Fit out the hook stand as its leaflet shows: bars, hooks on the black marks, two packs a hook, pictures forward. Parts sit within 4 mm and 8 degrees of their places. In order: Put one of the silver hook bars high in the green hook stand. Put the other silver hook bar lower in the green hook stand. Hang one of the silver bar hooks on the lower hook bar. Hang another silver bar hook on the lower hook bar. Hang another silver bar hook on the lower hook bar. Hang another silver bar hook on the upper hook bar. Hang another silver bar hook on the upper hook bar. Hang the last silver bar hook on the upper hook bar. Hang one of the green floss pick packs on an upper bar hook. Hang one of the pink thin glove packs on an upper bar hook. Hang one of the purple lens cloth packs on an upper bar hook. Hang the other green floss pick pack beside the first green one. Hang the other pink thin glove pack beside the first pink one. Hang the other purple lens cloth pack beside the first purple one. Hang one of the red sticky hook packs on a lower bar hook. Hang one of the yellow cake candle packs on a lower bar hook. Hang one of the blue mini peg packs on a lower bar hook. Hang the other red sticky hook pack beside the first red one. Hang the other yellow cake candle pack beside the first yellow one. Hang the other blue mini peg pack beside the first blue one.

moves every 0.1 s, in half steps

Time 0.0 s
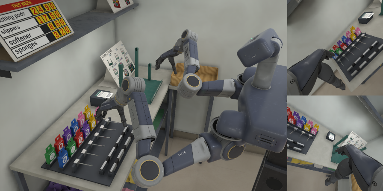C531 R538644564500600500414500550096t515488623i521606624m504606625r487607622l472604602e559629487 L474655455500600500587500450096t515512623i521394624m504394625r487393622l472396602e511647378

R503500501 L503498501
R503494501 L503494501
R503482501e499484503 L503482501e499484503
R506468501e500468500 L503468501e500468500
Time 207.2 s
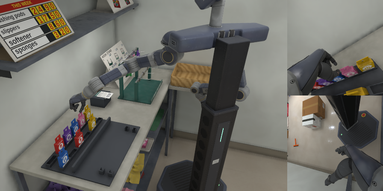C531 R638742606587543526480576438096t515488623i521606624m504606625r487607622l472604602e658685571 L410700539488599502598512482006t515468624i515437625m506456574r490460566l478460559e489647588

L503496500
hold
hold
L502512499
L503526500
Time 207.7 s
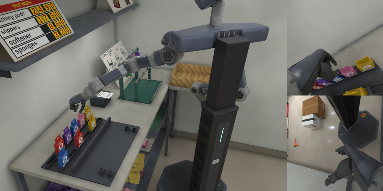C531 R638742606587543526480576438096t515488623i521606624m504606625r487607622l472604602e658685571 L410702539488599502598512482006t515468624i515437625m506456574r490460566l478460559e490647588

L504530499
L504526499
L502514499
L502504499
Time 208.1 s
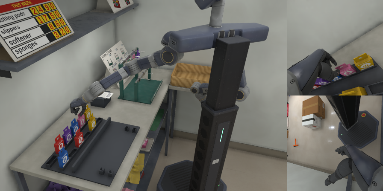C531 R638742606587543526480576438096t515488623i521606624m504606625r487607622l472604602e658685571 L410706539488599503598512482006t515468624i515437625m506456574r490460566l478460559e491650587

hold
Lt500497500i500503500
Lt500496500i500504500
Li500504500
Lt500497500i501505500
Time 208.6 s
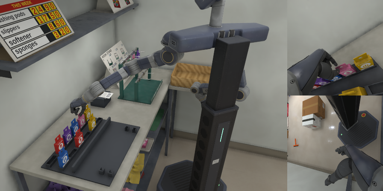C531 R638742606587543526480576438096t515488623i521606624m504606625r487607622l472604602e658685571 L410706539488599502598512482001t515465624i516441625m506456574r490460566l478460559e491650587

Lt500497500i501505500
Lt500497500i501505500
Lt500497500i500505500
Lt500497500i500504500
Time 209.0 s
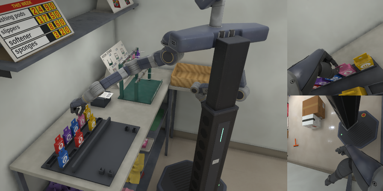C531 R638742606587543526480576438096t515488623i521606624m504606625r487607622l472604602e658685571 L410706539488599502598512482000t515462624i516446626m506456574r490460566l478460559e491650587

Lt500496500
Lt500497499i501504498
Lt501493497i502509496m500500497r500500498l501500498
Lt501493497r500500497
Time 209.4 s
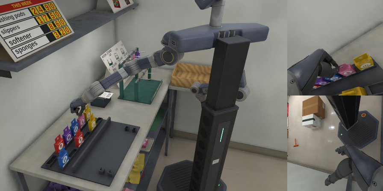C531 R638742606587543526480576438096t515488623i521606624m504606625r487607622l472604602e658685571 L410706539488599502598512482000t515461624i517448625m506456574r490460566l478460559e491650587

Lt501492497m500500497l501500497
L503496497m500500497r500500497
L504480499m500500497r500500497l500500498e494486505
L502460499m500500497l500500498
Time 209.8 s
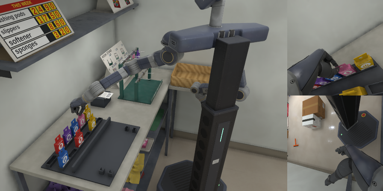C531 R638742606587543526480576438096t515488623i521606624m504606625r487607622l472604602e658685571 L410706539488599502598512482000t515460624i517448625m506456570r491460562l479460556e490649588

L502440499m500500497r500500497l500500498
L504422499
L504406499m500500497r500500497l500499498e485456510
L507400499e482448510
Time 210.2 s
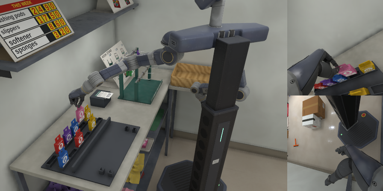C531 R638742606587543526481576438096t515488623i521606624m504606625r487607622l472604602e658685571 L410689539488599502598512482000t515460624i517448625m506456566r491460559l479460553e488642590

L517404502m500500497r499499498l500499498e490456513
L532416507e501466520
L556434521e519476536
L576454535502500499500m500499499r500498499l500499499
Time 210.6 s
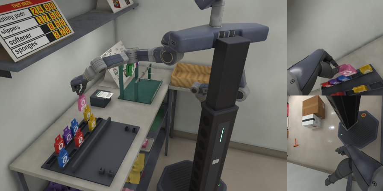C531 R638742606587543526481576438096t515488623i521606624m504606625r487607622l472604602e658685571 L417670541488599502598512482000t515460624i517448625m506456563r490460557l478459552e489634595

L584470547
L587478555e566500560
L589484556
L588486559
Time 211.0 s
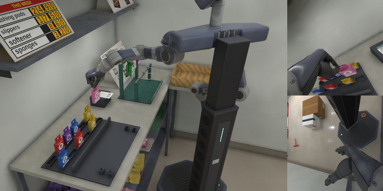C531 R638742606587543526480576438096t515488623i521606624m504606625r487607622l472604602e658685571 L436665553488599503598512482000t515460624i517448625m506455563r490458556l478458551e503635608

L585486562e595508551
L584486566e607502547
L582486567e617502540
L580486568e629504530
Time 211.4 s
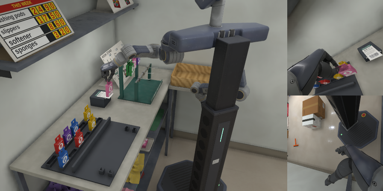C531 R638742606587543526480576438096t515488623i521606624m504606625r487607622l472604602e658685571 L454662568488599503598512482000t515460624i517448625m506455563r490458556l478458551e527636618

L577486571e638504515
L576486572e648504499
L573486575e651506481
L571484576e647508464
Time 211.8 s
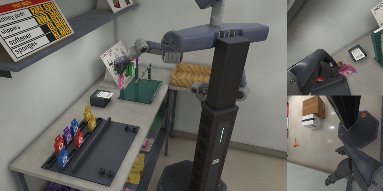C531 R638742606587543526480576438096t515488623i521606624m504606625r487607622l472604602e658685571 L471659585488599503598512482000t515460624i517448625m506455563r490458556l478458551e559637618

L567484577e634508451
L564486580e618508441
L562486584
L560486585
